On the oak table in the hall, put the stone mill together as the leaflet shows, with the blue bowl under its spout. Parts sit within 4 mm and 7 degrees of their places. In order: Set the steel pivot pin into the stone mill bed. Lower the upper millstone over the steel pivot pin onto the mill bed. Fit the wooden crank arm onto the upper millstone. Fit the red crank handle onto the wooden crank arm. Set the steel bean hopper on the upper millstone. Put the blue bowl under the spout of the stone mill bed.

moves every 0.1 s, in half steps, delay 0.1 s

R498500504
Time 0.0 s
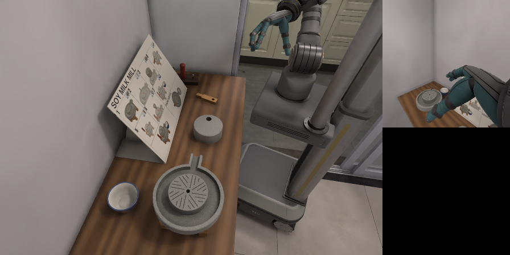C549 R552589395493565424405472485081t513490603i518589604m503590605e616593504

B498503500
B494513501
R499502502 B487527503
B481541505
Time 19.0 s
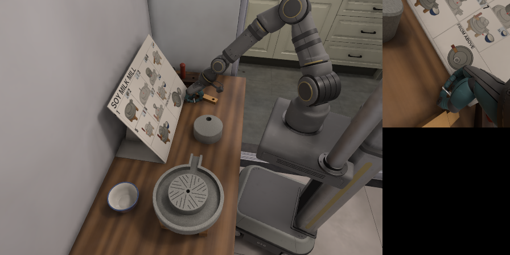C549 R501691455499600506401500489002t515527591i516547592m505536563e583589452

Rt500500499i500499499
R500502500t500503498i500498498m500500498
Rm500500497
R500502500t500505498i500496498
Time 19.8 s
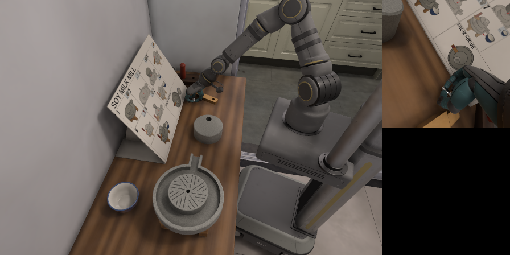C549 R501691455499600506401500489001t514528590i516546591m505537558e582589452

Rm500500497
hold
hold
R502502501
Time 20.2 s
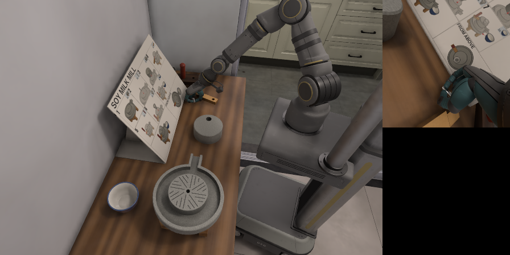C549 R501691455499600506401500489000t514528590i516546591m505537555e582589452

hold
hold
hold
R502498492
R503492486
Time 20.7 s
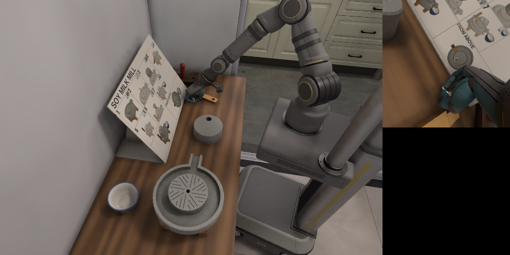C549 R501691455499600506401500489001t514528590i516546591m505537555e582589452

R504492475
R503492472
R503496468
R503498468
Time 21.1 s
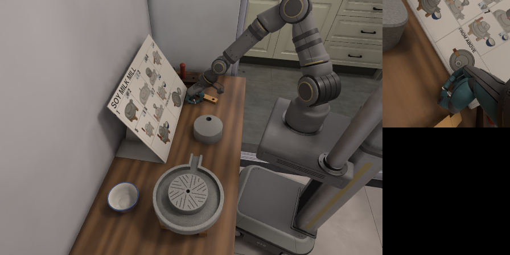C549 R502690451499600506401500489000t514528590i516546592m505537555e582587450

R502504470
R504508475
R502508483
hold
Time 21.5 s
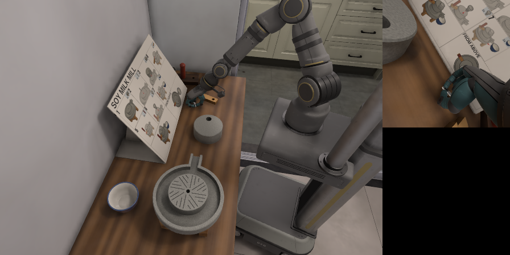C549 R502691446499600506401500489000t514528590i516546592m505537555e580586447

hold
R501502498
Rt502503499m500501499
hold
Rt501503499i500497498
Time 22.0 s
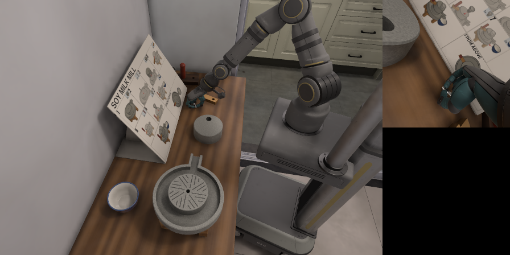C549 R502691446499600506401500489001t515528590i516546592m505537554e580585447

Rt500501500i500499500m500499500
Rt499500500i500501500m500499501
Rt499499500
Rt500498500i500502500
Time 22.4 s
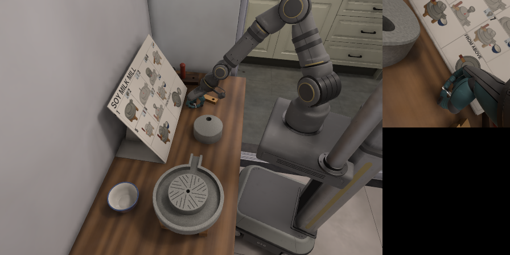C549 R502691446499600506401500489002t515528591i516546592m505537554e580585447

Rt500497499i500503500
Rt500494501i499509501m500500501
Rt499492501i498512500m500500504
Rt500496500i498512500m500500505
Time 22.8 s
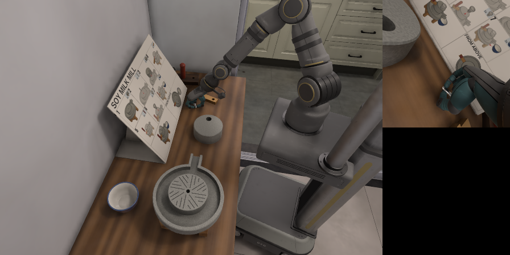C549 R502691446499600505401500489006t514524590i516549591m505537555e580585447

Ri498510500m500500505
Rm500500504
R499496506i499501501
R497494510498498499500t500503500i500495500m500501500
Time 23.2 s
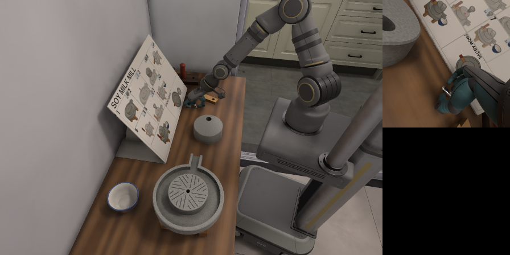C549 R502691446499600506401500489016t514520590i514562591m505536561e580585447

R497494514496498498500t500504499i501494499m500500497
R498496517492496498500
R497496519492496498500i500497499m500500497
R497498519489496499500t500497501i500501501m500500503
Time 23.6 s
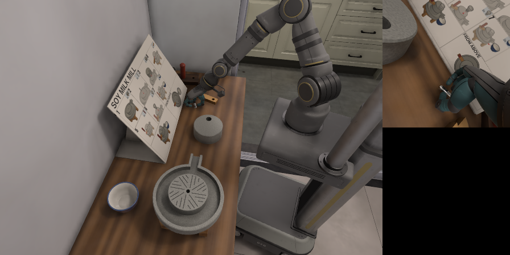C549 R502691447500600504401500488011t514523590i515556590m505537559e581586449

R497498519489496499500t500499500i500499500m500500502
R497498519489496499500t500498501i500502501m500500504
R497498519491496500500
R497498519491496500500
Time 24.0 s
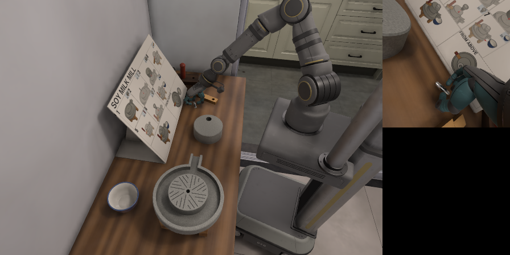C549 R502690450501600499401500486011t514523590i515556590m505536561e584590454

hold
hold
hold
hold
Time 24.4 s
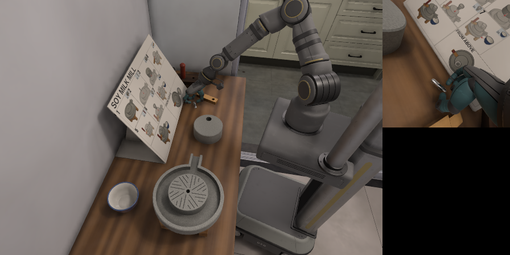C549 R501690452501600495401500484013t514522590i515557591m505537563e587593458

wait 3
R500500500
R501502498
hold
hold
R500500500
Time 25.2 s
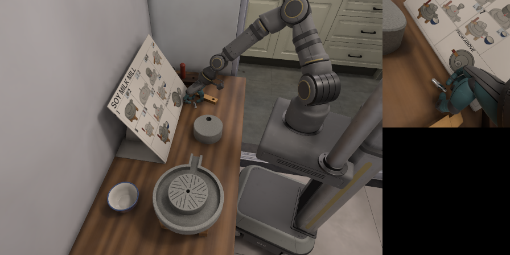C549 R502691452501600495401500484013t514522590i515557591m505537563e586594458

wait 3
R500500500500498500500
hold
R500500500500496500500
R500498500500496500500
R500498500500496500500
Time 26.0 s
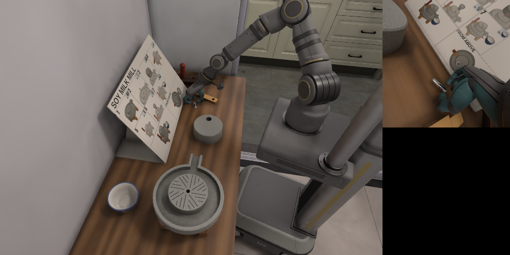C549 R502691452501600495402500483013t514522590i515557591m505537563e587594458

R500500500500496500500
R498500499500496500500
R498500499498496499500
R500500500498496499500
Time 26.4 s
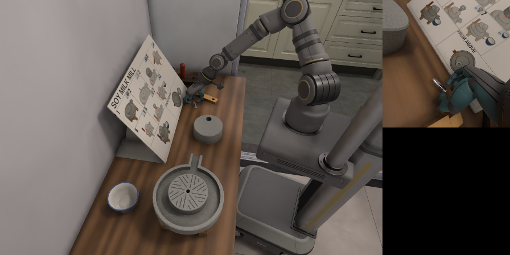C549 R501691452501600495402500481013t514522590i515557591m505537563e587594459

R500500500500496500500
R500502500500496500500
R500504500
R500508500
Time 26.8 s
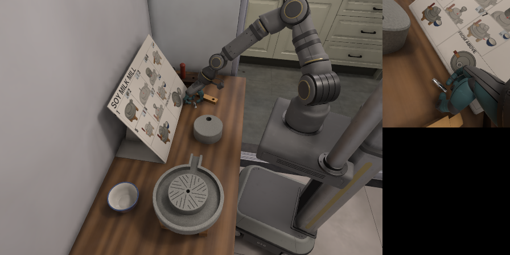C549 R501691451501600494402500478013t514522590i515557591m505537563e587595459

hold
hold
R500500500
hold
Ri499500501
Rt500499500
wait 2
Rt500503500i500497500
Rt501505500i501495500
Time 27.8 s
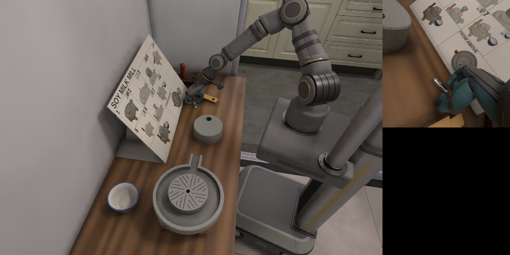C549 R501691451501600494402500478013t514521590i514557591m505537563e587596460

hold
Ri500495500
Rt500502500i500495500
hold
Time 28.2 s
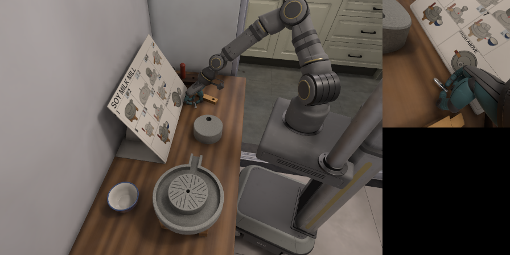C549 R501691451501600494402500478006t515526590i515552591m505537563e587596460

Rt500502500i501496500
Rt500502500i501496500
Rt500502500i501496500
Rt500499500i500499500
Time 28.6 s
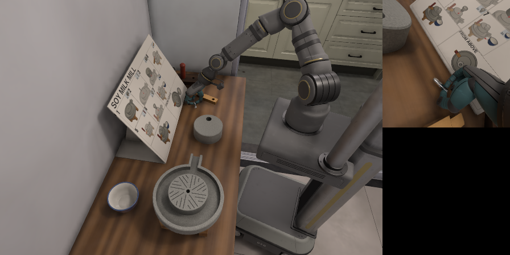C549 R501691451501600494402500478002t515528590i516548591m505537563e587596460

R500502500t500502498i500498498m500500498
Rm500500497
Rt500505498i500496498
R499502502t500504499i500497499m500500497
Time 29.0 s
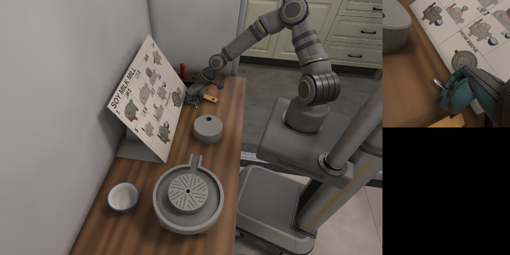C549 R501692451501600494402500478002t515528590i516547591m505537560e587596460

Rm500500497
R499504502
Rm500500497
hold
R501502503
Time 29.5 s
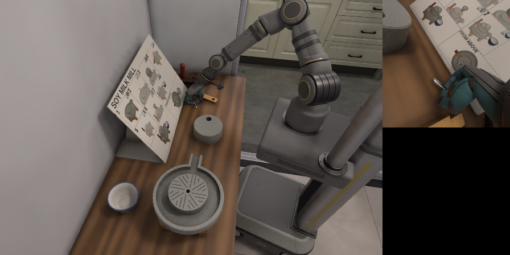C549 R501692451501600494402500478001t515528590i516546591m505537556e587596460

Rm500501498
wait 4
R500494500
R500482500
R499470497
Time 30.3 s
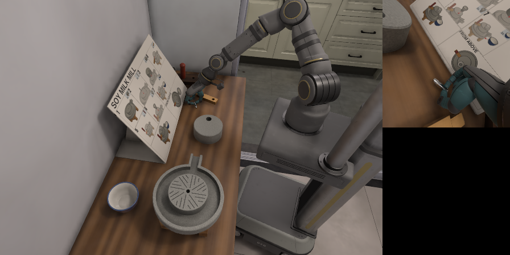C549 R502692451501600494402500478001t515528590i516547591m505538554e587596460

R497458492
R494444472500494504500
R489432447497488510500
R484426422494480515500
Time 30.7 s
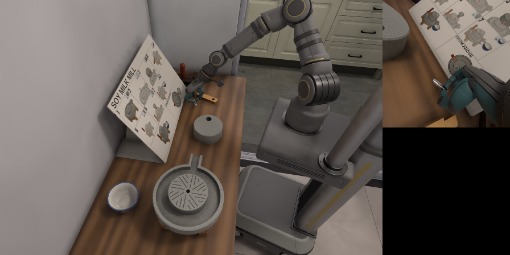C549 R501686450501600494403500478001t514528590i516547591m505538554e588593458

R479426404493476519500
R475430391494472521500
R475436386493472523500
R477444392501474525500
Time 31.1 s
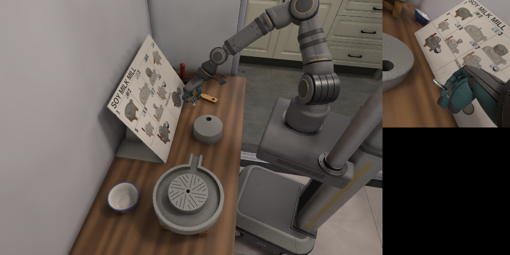C549 R497674435492599491407489465001t514528590i516547591m505538554e592590456

R481452401510476528500
R486460410519478530500
R487464415523478530500
R488468418525478531500
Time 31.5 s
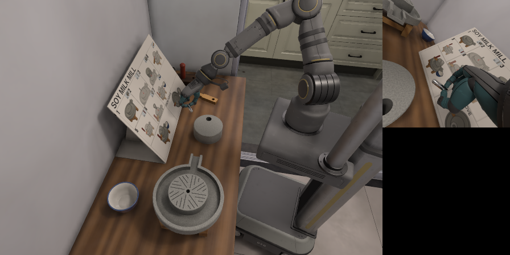C549 R494666419479598494414478453001t514528590i516547591m505538554e591586453

R489470420524478532500
R491472421524478532500
R491472421521478533500
R491472421521478533500
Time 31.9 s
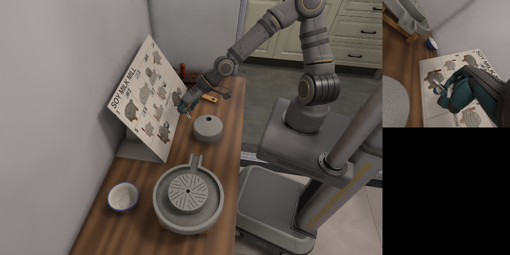C549 R492662407463593504425472440001t514528590i516547591m505538554e589582446

R493474422521478533500
R492474424520476535500
R494476425520476535500
R494476425518476534500
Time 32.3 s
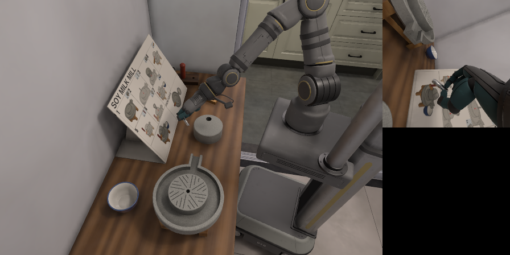C549 R490658397448585508436468430001t514528590i516547591m505538554e587579440

R496478424518476534500
R496478424518474534500
R497480427517474533500
R497480427517474533500
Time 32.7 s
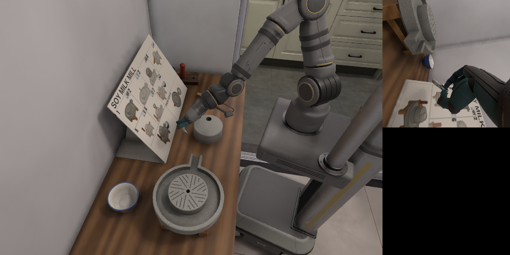C549 R489654385433573508452466419001t514528590i516547591m505538554e583577434

R497480427517474533500
R499482428517474533500
R500482426515472532500
R502484427515472532500
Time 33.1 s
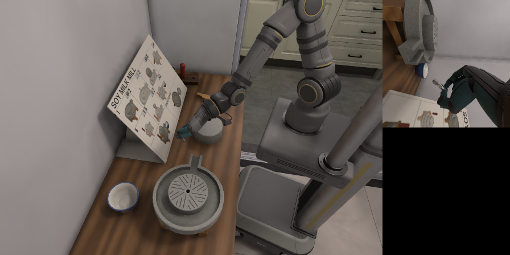C549 R488650372419558504473467410001t514528590i516547591m505538554e578577430

R502484427514472534500
R503486428514472534500
R504486426514474534500e459520492
R507488420518478534500
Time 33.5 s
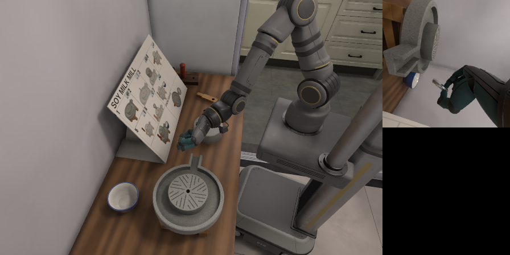C549 R488648362411545496489470405001t514528590i516547591m505538554e573579429

R511488413520486535500
R514490406521492538500
R520494404523498539500
R523500406523500539500
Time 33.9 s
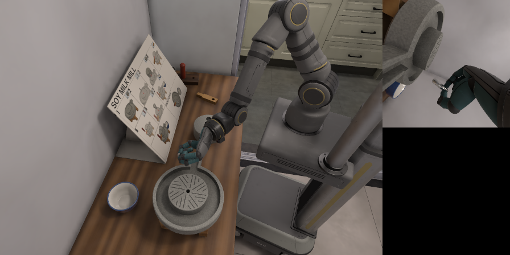C549 R489645347404526491504481402001t514528590i516547591m505538554e566581421

R528508411522500536500t502503499
R528520427518500527500
R524528445511500517500
R517526466
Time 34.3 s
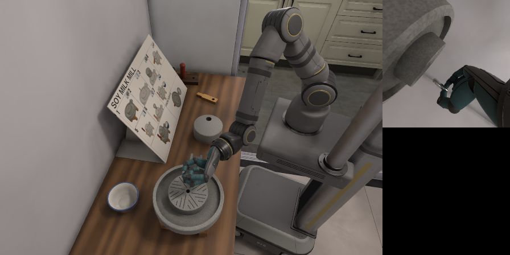C549 R493646333401509493507493400002t516528590i516547591m505538554e560585412

R511516483503500504500
R505506496
hold
hold
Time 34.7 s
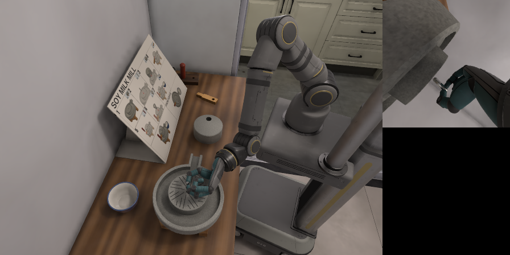C549 R494649330400507493507495400002t516528590i516547591m505538554e558587410

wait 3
R500496504
hold
R500496504
hold
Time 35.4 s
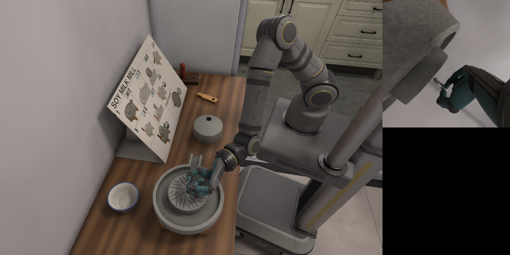C549 R494649330400507493507495400002t516528590i516547591m505538554e558587410

hold
R501498503502500501500t499504499i501496498
R501500503506500501500
R501504503511500501500
R502506501514500503500
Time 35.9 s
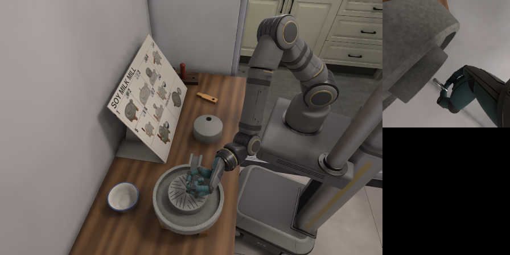C549 R494649330400506493507497400001t515528590i516546591m505538554e558586410

R502504501514500503500
R500502500513500502500
R499504502
R499506502
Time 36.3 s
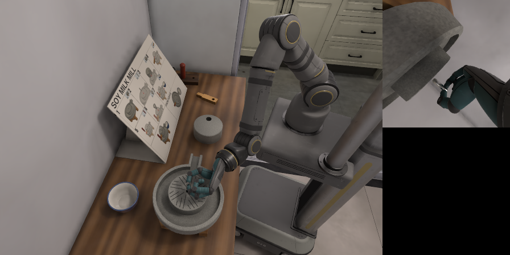C549 R494650330400506493507505400001t515528590i516546591m505538554e559585408

R501508503502500501500
R501508503
R501508503
R501508503
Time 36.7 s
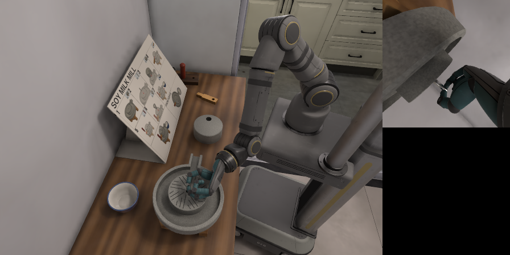C549 R494651330400506493507505400001t515528590i516546591m505538554e559586408

R499508502e489510503
R501510503
R501498503
hold
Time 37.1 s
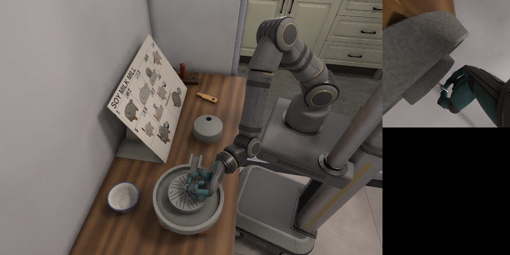C549 R494652330400505493507505400001t514529590i516546591m505538554e557587408

hold
hold
hold
R499498502
hold
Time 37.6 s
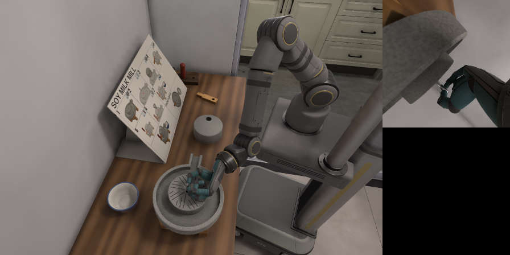C549 R494652330400505493507505400001t514529590i516546591m505538554e558586409

R499496502
R501494503
R501494503496500500500
R501496503492500498500
R499496502490500497500
R500498500490500497500
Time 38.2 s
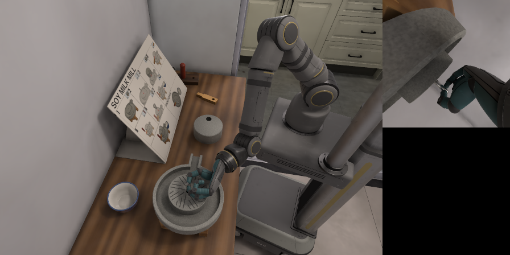C549 R494651330400506493507503400001t514529590i516546591m505538554e558587409

R500496500492500498500
Rt502504499i500497499
hold
hold
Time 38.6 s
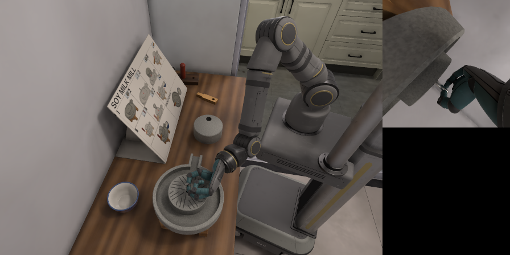C549 R494651330400507493507499400001t515529590i516546591m505538554e557587409

hold
R499500502504500502500
R500500500509500505500
R500502500512500506500
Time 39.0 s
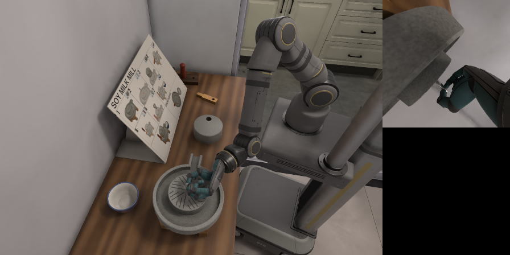C549 R494651330400507493507499400000t516529591i516547592m505538554e557587409

R500500500514500507500
R500500500
R499500502507500504500
R502500501
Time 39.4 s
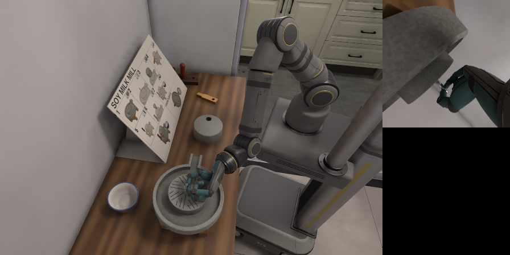C549 R494651330400503493507507400000t516529591i516547592m505538554e558586408

hold
hold
R501498503
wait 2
R500500504
R500502504
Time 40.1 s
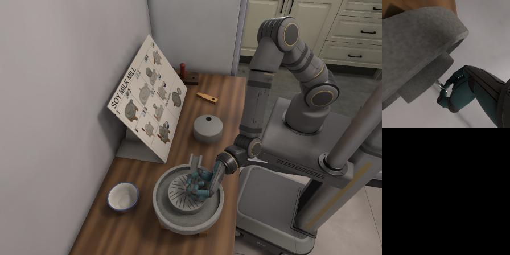C549 R494651329400503493507508401000t516529591i516547592m505538554e558586408

hold
R501502503
R501502503
R501504503
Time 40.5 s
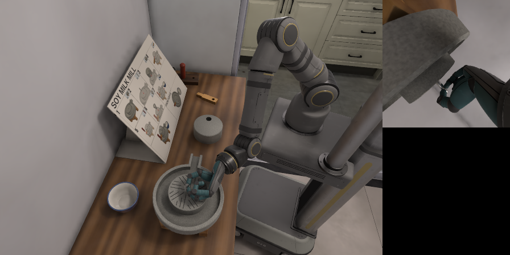C549 R494652330400503493507508401000t516529591i516547592m505538554e558587408

hold
R499504502t500503498i501496498
hold
R499504502
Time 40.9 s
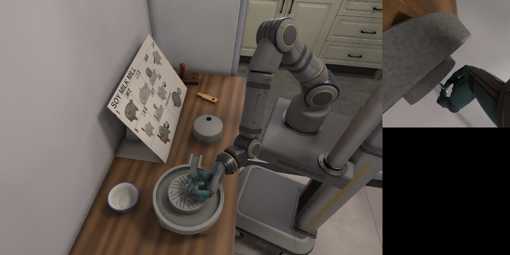C549 R494653330400503493507508401001t516529591i516546592m505538554e557587408

R501504503
R501506503
R501506503
R501506503
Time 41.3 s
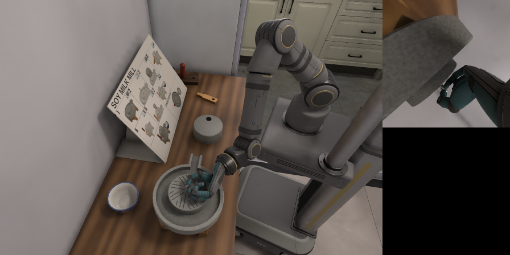C549 R494653330400503493507508401001t516529590i516546591m505538554e557588407

R499506502
hold
hold
hold
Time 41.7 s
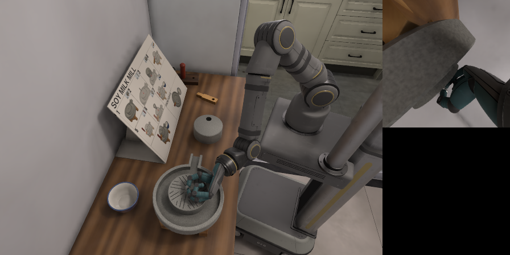C549 R494655330400503493507508401001t515529590i516546591m505538554e556588407

hold
R501500503t500502499i500498499
R501502503t500501500i500499500
Rt500499500i500501500
Rt500498500i500502500
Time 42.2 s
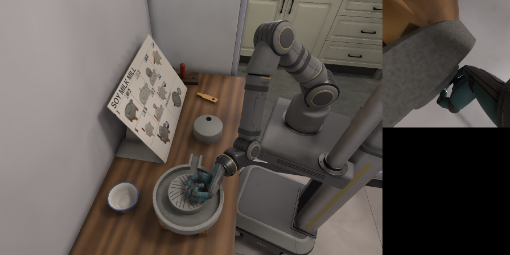C549 R494655330400503493507508401002t515528591i516547592m505538554e556589407

Rt500497500i500503500
Rt500497500i500503500
Rt499492501i499510500m500499503
R501494503t498488500i498514500m500499505
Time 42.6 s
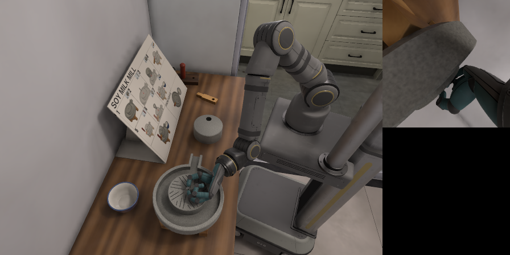C549 R494655330400503493507508401006t515525591i516550592m505538554e556589407

R501478503t497485501i497518499m500499506
R497460505499502497500t499485506i498518505m500500505
R486454513499506488500t500484511i499518512
R476458526497510476500t500482512i500516513m500500502
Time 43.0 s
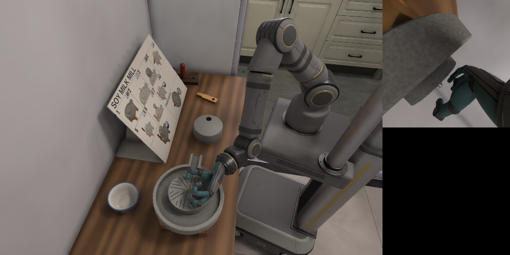C549 R494652330400504494507508401032t513509595i513571595m505537561e557587407

R468468540496514464500t502483506i500512507
R467474555495516457500t499490501
R472478564495516453500t499495499i500505499
R477482571493516452500
